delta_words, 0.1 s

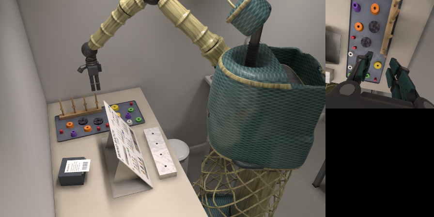R -389 964 1457, 1 100 0, -28 0 96, 46. Base. Camera 2058, 1 61 79, 100 -1 0

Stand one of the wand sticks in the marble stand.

R left 22 down 19 away 12 tipleft 1 close 1 B500500500
